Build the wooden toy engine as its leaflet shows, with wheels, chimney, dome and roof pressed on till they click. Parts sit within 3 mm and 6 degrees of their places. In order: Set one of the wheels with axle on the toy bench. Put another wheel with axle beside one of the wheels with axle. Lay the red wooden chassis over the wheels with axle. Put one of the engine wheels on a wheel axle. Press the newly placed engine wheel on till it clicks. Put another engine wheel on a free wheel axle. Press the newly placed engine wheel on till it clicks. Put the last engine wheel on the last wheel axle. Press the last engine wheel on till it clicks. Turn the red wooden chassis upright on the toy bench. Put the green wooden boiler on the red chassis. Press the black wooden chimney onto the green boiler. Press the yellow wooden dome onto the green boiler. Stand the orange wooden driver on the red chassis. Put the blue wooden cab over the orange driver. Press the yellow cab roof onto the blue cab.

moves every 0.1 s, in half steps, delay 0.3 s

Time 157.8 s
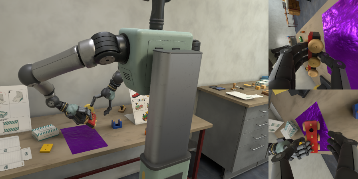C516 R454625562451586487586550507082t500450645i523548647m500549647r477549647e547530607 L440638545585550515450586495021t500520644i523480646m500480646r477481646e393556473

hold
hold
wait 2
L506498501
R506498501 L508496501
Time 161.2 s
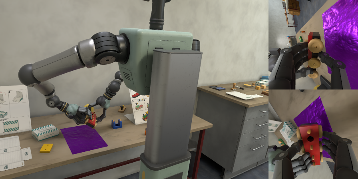C516 R445639561448584484584554507049t500463645i523532647m500530647r477534647e542542603 L440638545585550515450586495021t500520644i523480646m500481646r477481646e393556473

Rt500515495i500488498m500491497r500487498
Rt500525492i500485497m500487496r500485498
hold
Ri500485497m500487496
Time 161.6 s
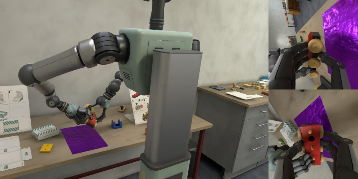C516 R445638561448584484584554507041t500466645i523535647m500525647r477536647e542542603 L440638545585550515450586495021t500520644i523480646m500481646r477481646e393556473

hold
Rr500486497
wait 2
Lt500486495i500509497m500508498r500507498
Lt500496498i500503499m500502499r500502499
Lt500501500i500499500m500499500r500499500
hold
Li500499500m500499500r500499500
Lt500501500i500499500m500499500r500499500
Lt500503500i500496500m500497500r500497500
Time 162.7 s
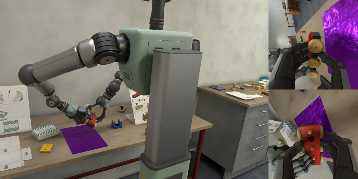C516 R445638561448584484584554507038t500468645i523533647m500524646r477534647e542542603 L440638545585550515450586495025t500522644i523479646m500479646r477479646e393556473

Lt500508500i500493500m500493500r500493500
Lt500511500i500492500m500492500r500492500
Lt500508500
Lr500496500
hold
Lm500499500
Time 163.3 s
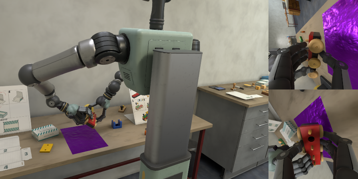C516 R445638561448584484584554507038t500468645i523533647m500524646r477534647e542542603 L440638546585550515450586495037t500528644i523472646m500473646r477473646e393556473

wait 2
L498496498
L492492497
L482486496
L473480493
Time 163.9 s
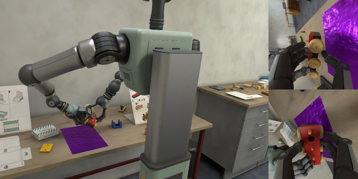C516 R445638561448584484584554507038t500468645i523533647m500524646r477534647e542542603 L440638545585550515450586495045t500532644i523469646m500470646r477470646e393556473

L465474492
R504496498498500500500 L461472490
R510492499498504500500 L457466488502500504500
R520486498496508498500 L455462484501500510500
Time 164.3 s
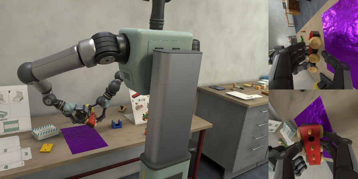C516 R445638561448584484584554507038t500468645i523533647m500524646r477534647e542542603 L435635544585550515450586495045t500532644i523469646m500470646r477470646e392554472

R539484494491518491500 L454456479502498524500
R553484491485530486500 L452456473504494537500e485444432
R563490488482542480500 L451464465505492551500
R572498487478552476500e520502506 L449470463504492561500
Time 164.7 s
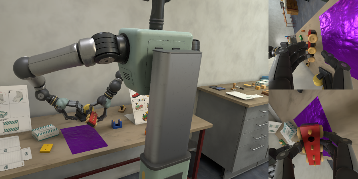C516 R448637561448584484585552501038t500468645i523533647m500524646r477534647e544541604 L424628542582555516445583496045t500532644i523469646m500470646r477470646e389548470

R571506489477560474500 L447476463504492565500
R569510491478562474500 L445482464503494567500
R569516489480562474500 L445486466503494569500
R569518489482564474500 L445490462501494568500
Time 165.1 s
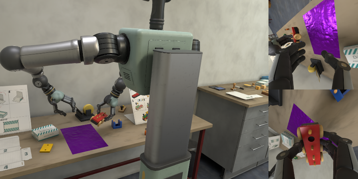C516 R462636559457590488586536464038t500468645i523533647m500524646r477534647e550541606 L412622534552582522417555494045t500532644i523469646m500470646r477470646e388535452

R567522489484566474500 L446492460499494566500
R565524488488566477500e503520494 L443492462498494564500
R563528488490566477500e501524492 L447494465498494556500
R559532490492564479500e501526492 L455496469498496542500
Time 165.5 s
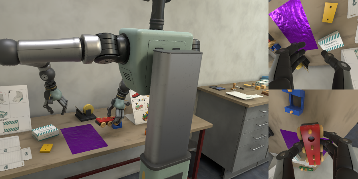C516 R477640557471595492563513423038t500468645i523533647m500524646r477534647e553545606 L398619526504597525401507491045t500532644i523469646m500470646r477470646e390528439

R553534491496558481500 L466498479497498528500
R547536493497548486500 L477498486498498516500
R535534495497532490500 L491498491
R524528496499518494500
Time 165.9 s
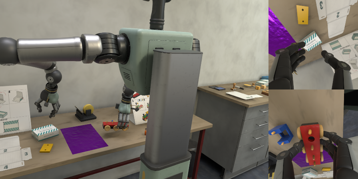C516 R491647555484599496521500402038t500468645i523533647m500524646r477534647e554551604 L386618519468592523405471487045t500532644i523469646m500470646r477470646e391527435

R516518498500508498500
R508510499
R504504498
R502500498500500500500
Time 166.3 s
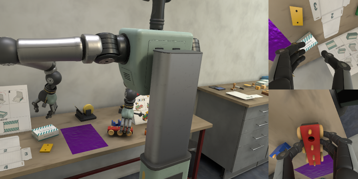C516 R497654554490599497499497400038t500468645i523533647m500524646r477534647e555557602 L384618518464591523407466487045t500532644i523469646m500470646r477470646e392526434

hold
hold
hold
hold
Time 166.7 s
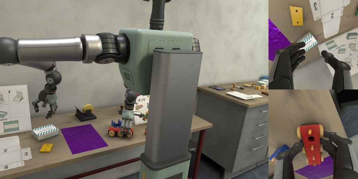C516 R498656554490600498498497400038t500468645i523533647m500524646r477534647e556558601 L384619518464591523407467487045t500532644i523469646m500470646r477470646e392526434

R502502500
R502506500
R504506498
R504504498
R502506500
R502506500
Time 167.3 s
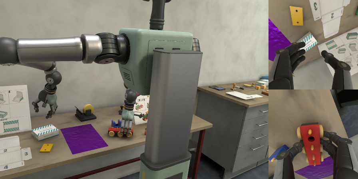C516 R497656554490600498498497400038t500468645i523533647m500524646r477534647e556558601 L384619518464591523407467487045t500532644i523469646m500470646r477470646e392526434

R502506500
R502498500
hold
hold
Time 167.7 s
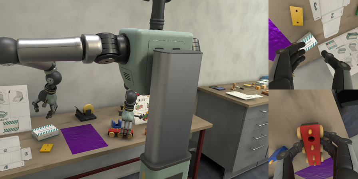C516 R498658554490599498498498400038t500468645i523533647m500524646r477534647e556559601 L384618518464591523407467487045t500532644i523469646m500470646r477470646e392526434

hold
hold
hold
Rt500512498i500493499m500494499r500493499
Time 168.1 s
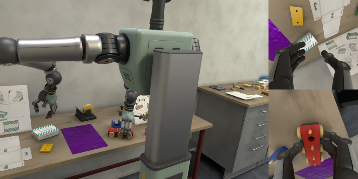C516 R498658554490599498498498400038t500468645i523533647m500524646r477534646e556559601 L384619518464591523407467487045t500532644i523469646m500470646r477470646e392527434

Rt500501500i500499500m500499500r500499500
Rt500499500i500501500m500501500r500501500
hold
Rt500500499i500501500m500501500r500501500
Rt500499500i500501500m500501500r500501500
Rt500496500i500505500m500505500r500505500
Rt500491500i500508500m500512500r500508500
Rt500489500i500510500m500517500r500510500
